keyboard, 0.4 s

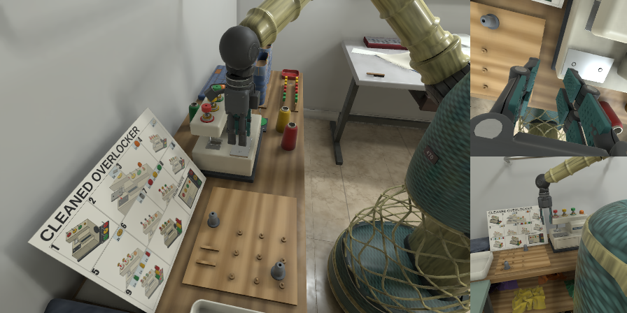R 12 412 557, 1 100 1, 25 -1 97, 35. Base. Camera 617, 0 66 75, 100 0 0

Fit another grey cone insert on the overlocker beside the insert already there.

> a37 f51 s73 q3
